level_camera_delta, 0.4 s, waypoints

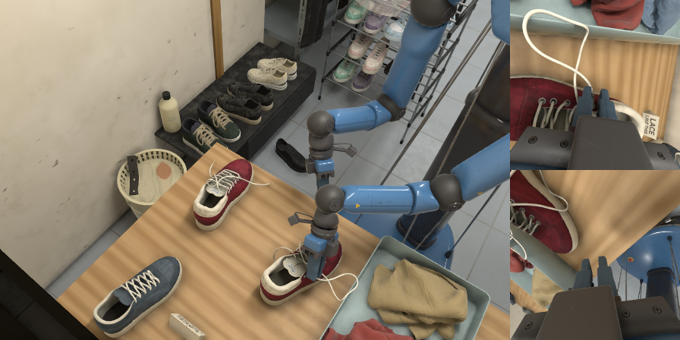R 226 1118 732, 12 88 -45, -11 47 88, 12. L 181 1130 478, -12 83 -54, -67 -46 -57, 13. Base. Camera 2039, 1 81 59, 100 -2 0

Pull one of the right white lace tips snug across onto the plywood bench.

R500500500 L502488508500500500501 B500500500
